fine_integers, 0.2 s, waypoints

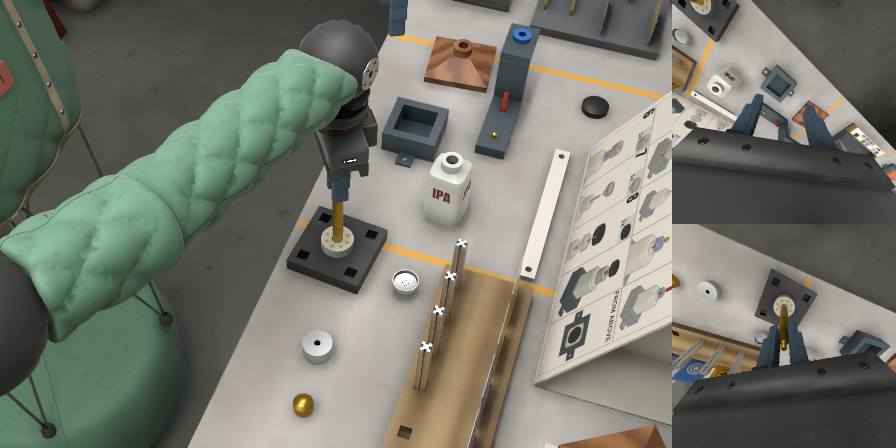R 642 -46 941, 0 -1 -100, -53 85 -1, 13. L 643 185 1041, 0 0 -100, -44 90 0, 56. Camera 886 -811 1873, -19 59 -78, 95 31 0
64212,-4613,94054,-8729,30165,-135,1304,64304,18500,104107,-7041,30582,-32,5630

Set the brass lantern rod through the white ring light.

64158,-4673,93820,-8728,30163,-135,0,64306,18504,104101,-7041,30580,-23,5630
